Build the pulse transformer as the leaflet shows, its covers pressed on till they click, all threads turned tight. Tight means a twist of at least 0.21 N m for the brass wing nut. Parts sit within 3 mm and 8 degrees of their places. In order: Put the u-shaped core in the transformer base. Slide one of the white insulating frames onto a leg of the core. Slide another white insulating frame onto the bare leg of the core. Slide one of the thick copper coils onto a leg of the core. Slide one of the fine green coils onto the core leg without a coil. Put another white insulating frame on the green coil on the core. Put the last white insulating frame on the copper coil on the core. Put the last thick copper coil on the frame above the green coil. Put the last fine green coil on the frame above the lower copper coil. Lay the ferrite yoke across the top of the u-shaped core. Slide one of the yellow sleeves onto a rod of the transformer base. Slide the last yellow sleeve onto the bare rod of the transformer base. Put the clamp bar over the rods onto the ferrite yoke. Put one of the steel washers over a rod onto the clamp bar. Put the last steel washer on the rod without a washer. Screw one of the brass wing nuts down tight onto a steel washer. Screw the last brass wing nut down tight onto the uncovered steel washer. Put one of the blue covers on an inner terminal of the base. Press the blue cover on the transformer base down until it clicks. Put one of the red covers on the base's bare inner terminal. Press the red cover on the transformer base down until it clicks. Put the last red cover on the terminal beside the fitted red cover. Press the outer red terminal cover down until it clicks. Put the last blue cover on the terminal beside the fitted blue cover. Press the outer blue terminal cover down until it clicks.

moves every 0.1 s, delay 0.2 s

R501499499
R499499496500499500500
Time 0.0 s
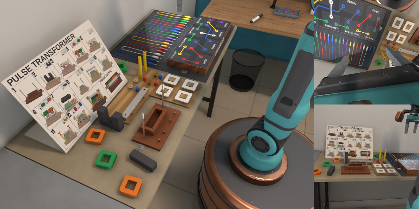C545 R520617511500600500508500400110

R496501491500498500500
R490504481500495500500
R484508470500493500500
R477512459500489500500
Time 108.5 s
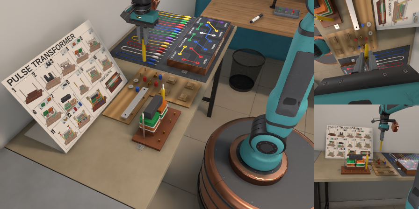C545 R486636467500600500409500542013

R502484428
R502483427
R502484428
R502484428
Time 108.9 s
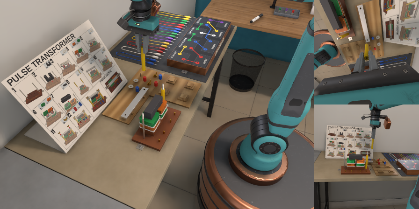C545 R487630444500600501409500542013

R502484428
R502483428
R502483428
R502486430
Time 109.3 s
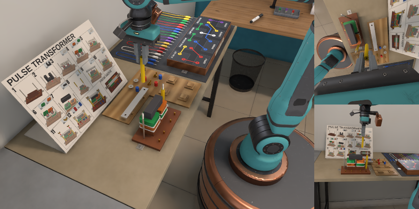C545 R487625417500600501409500542013

R502490433
R501499442
R501508455
R501514470500500501500
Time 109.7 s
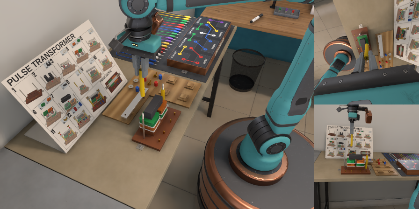C545 R488621397500600501409500542013

R501517483
R501514493
R501509498
hold
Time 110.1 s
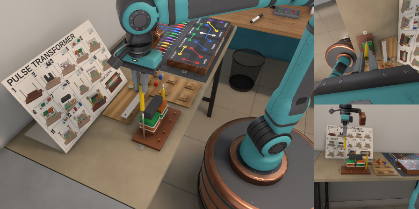C545 R488626387500600501409499542013

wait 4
R501499501
hold
hold
R501500501
hold
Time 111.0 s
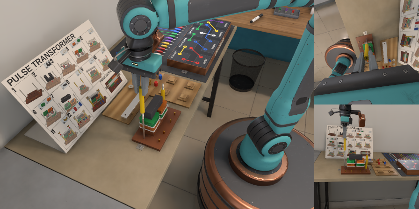C545 R488627387500600501409499542013

R500502501
R500503501
R501505500
R501506500
R501505500
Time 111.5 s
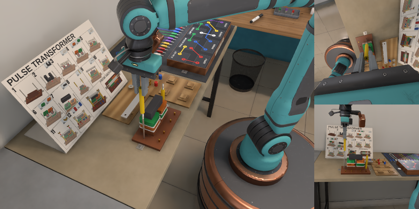C545 R488628387500600501409499542013

R501499500500500500500
hold
hold
hold
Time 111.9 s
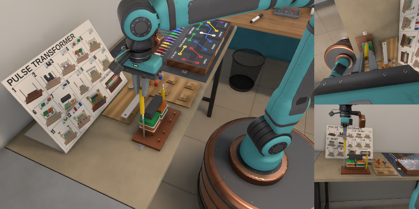C545 R488629388499600501409499542013

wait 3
R501499500499500499500
R501498500
R501499500
R501501500
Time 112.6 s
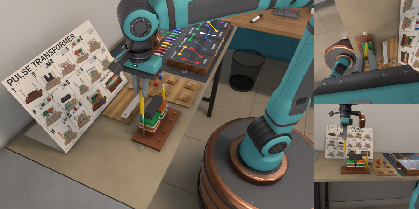C545 R488629387499600501409499542013

R501503500
R501504500
hold
R501501501
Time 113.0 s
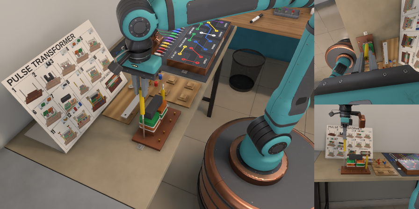C545 R488629387500600500409500542013

hold
hold
R501499500
hold
R501500500
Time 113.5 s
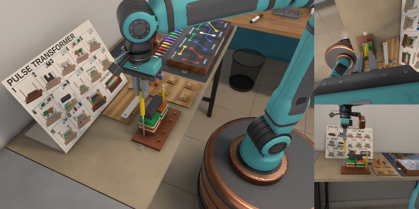C545 R488630387500600500409500542013

R501506500
R501514500
R501527500
R501537501
R501545501
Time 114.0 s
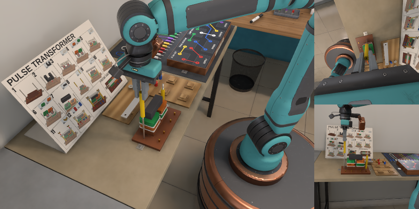C545 R488633387500600500409500542013

R501547501
R501548500
R501546500
R501538500
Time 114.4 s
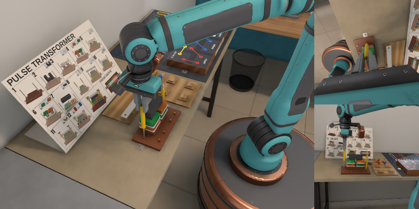C545 R488648388500600500409500542013

R501527501
R501514501
hold
hold
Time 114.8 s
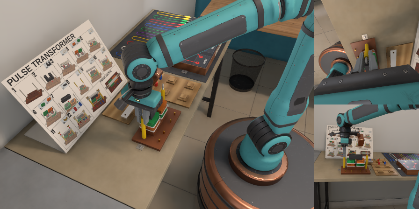C545 R488660388500600500409500542013

hold
R501499500500500500526
hold
hold
hold
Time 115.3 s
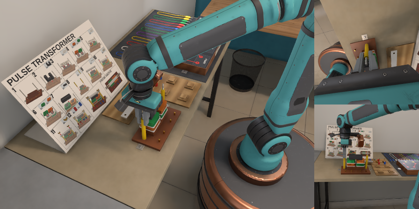C545 R488661388500600500409500542021

R501497500
R501492500
R501485501
R500473501
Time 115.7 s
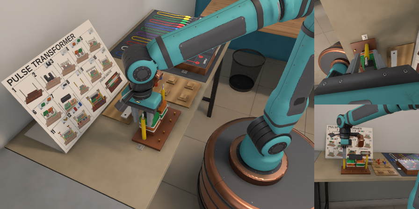C545 R488661388500600500409500542039

R500464503
R499462510
R497468520
R494485533
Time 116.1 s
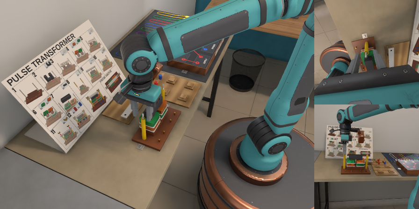C545 R488652388500600500409500542039

R491502544
R489517552
R488524557
R488527560
